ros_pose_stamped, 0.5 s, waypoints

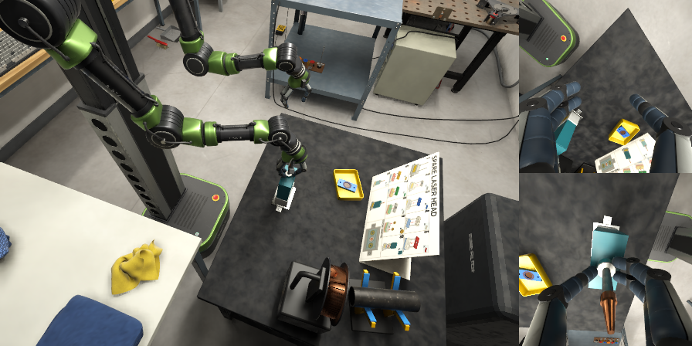R 603 -3 187, -3 -1 -100, -97 -24 3, 20, tips 0 -19 145, 12 18 147, -12 17 146. L 524 320 254, 0 -1 -100, 74 68 -1, 70, tips 0 44 145, 12 -43 147, -12 -43 147. Base. Camera 664 -604 1054, -16 53 -83, 94 34 4
right_pose: {position: {x: 0.6027, y: -0.0025, z: 0.1874}, orientation: {x: 0.786, y: -0.618, z: -0.009, w: 0.012}}
right_gripper: {position: 0.0198}
right_thumb: {thumb_x: 0.0000, thumb_y: -0.0193, thumb_z: 0.1451}
right_index: {index_x: 0.0115, index_y: 0.0177, index_z: 0.1465}
right_middle: {middle_x: -0.0115, middle_y: 0.0174, middle_z: 0.1457}
left_pose: {position: {x: 0.5244, y: 0.3199, z: 0.2535}, orientation: {x: -0.402, y: -0.916, z: 0.004, w: 0.000}}
left_gripper: {position: 0.0696}
left_thumb: {thumb_x: 0.0000, thumb_y: 0.0437, thumb_z: 0.1453}
left_index: {index_x: 0.0115, index_y: -0.0434, index_z: 0.1468}
left_middle: {middle_x: -0.0115, middle_y: -0.0426, middle_z: 0.1469}
base: {forward: 0.0000, left: 0.0000, turn_left: 0.000}

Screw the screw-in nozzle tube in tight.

right_pose: {position: {x: 0.6019, y: -0.0040, z: 0.1849}, orientation: {x: 0.593, y: -0.805, z: -0.013, w: 0.010}}
right_gripper: {position: 0.0034}
right_thumb: {thumb_x: 0.0000, thumb_y: -0.0014, thumb_z: 0.1374}
right_index: {index_x: 0.0115, index_y: 0.0030, index_z: 0.1410}
right_middle: {middle_x: -0.0115, middle_y: 0.0046, middle_z: 0.1414}
left_pose: {position: {x: 0.5243, y: 0.3199, z: 0.2537}, orientation: {x: -0.402, y: -0.916, z: 0.004, w: 0.000}}
left_gripper: {position: 0.0700}
left_thumb: {thumb_x: 0.0000, thumb_y: 0.0439, thumb_z: 0.1453}
left_index: {index_x: 0.0115, index_y: -0.0438, index_z: 0.1468}
left_middle: {middle_x: -0.0115, middle_y: -0.0428, middle_z: 0.1470}
base: {forward: 0.0001, left: -0.0001, turn_left: 0.000}
